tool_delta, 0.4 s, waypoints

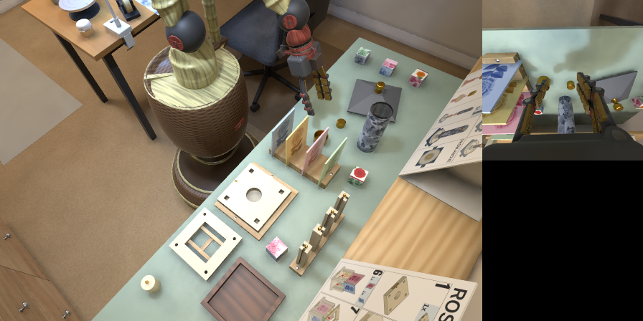R 163 762 650, 29 93 -24, 63 0 78, 64. Camera 848, -8 86 51, 100 9 0

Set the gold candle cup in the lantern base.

R473465517
